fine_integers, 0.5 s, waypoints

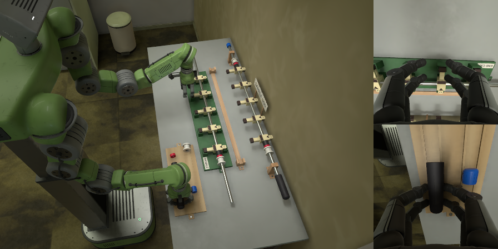R 403 -263 30, 0 0 -100, 100 -6 0, 26, tips 19 -21 146, 18 22 146, -18 22 146, -18 -21 146. L 525 274 116, -1 0 -100, -1 100 0, 38, tips 19 27 146, 18 -27 147, -18 -27 147, -18 27 147. Base. Camera 373 -697 1231, 8 56 -82, 99 -17 -1
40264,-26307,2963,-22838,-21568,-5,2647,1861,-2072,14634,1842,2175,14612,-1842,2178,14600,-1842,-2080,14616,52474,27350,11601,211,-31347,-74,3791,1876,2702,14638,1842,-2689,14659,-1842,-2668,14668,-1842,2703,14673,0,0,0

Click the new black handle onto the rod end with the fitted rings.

40822,-26604,4363,-22806,-21626,-16,860,1871,921,13160,1842,-1970,12278,-1842,-1932,12313,-1842,1903,12354,52516,27298,11705,82,-31386,43,3758,1830,2634,14679,1842,-2678,14665,-1842,-2699,14676,-1842,2654,14642,33,-1,-1
